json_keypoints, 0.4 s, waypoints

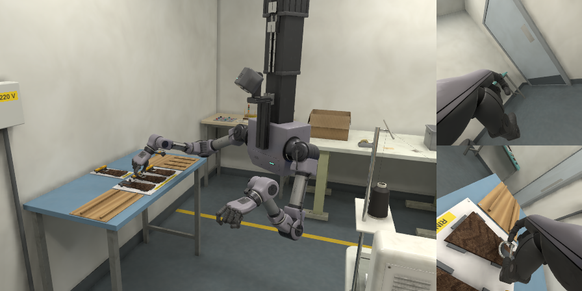R 544 -564 64, 20 -25 -95, 89 45 6, 19, tips 15 22 109, 23 68 109, 5 45 63, -12 43 56, -28 40 51. L 548 301 131, 47 0 -88, -88 0 -47, 23, tips 15 -20 108, 23 -72 109, 5 -44 74, -11 -40 66, -27 -37 60. Base. Camera 1217 1189 773, -55 -78 -28, -82 57 1
{"right": {"points": [520.8, -533.3, 177.8, 527.0, -572.6, 62.9, 561.9, -554.9, 65.4], "thumb": [14.8, 22.4, 108.8], "index": [22.8, 68.2, 109.2], "middle": [5.0, 45.1, 62.6], "ring": [-11.7, 42.6, 56.1], "little": [-27.8, 40.4, 50.9]}, "left": {"points": [491.5, 300.9, 237.2, 528.9, 300.8, 121.2, 566.8, 300.9, 141.4], "thumb": [15.2, -20.0, 108.1], "index": [23.2, -72.1, 109.4], "middle": [5.0, -43.8, 74.0], "ring": [-11.3, -39.8, 66.1], "little": [-27.0, -37.4, 59.7]}, "base": [0.0, 0.0, 0.000]}

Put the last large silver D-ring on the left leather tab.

{"right": {"points": [540.4, -522.6, 158.1, 552.8, -554.3, 42.4, 574.5, -543.6, 44.3], "thumb": [16.0, 26.9, 107.2], "index": [22.8, 62.5, 106.7], "middle": [5.0, 45.2, 62.9], "ring": [-11.6, 42.2, 56.9], "little": [-27.5, 40.0, 51.3]}, "left": {"points": [492.0, 301.4, 237.6, 529.4, 301.3, 121.5, 567.5, 301.4, 141.8], "thumb": [14.9, -20.1, 108.4], "middle": [5.0, -43.8, 74.1], "ring": [-11.6, -39.8, 65.5], "little": [-27.2, -37.3, 59.7]}, "base": [-0.1, 0.0, 0.000]}
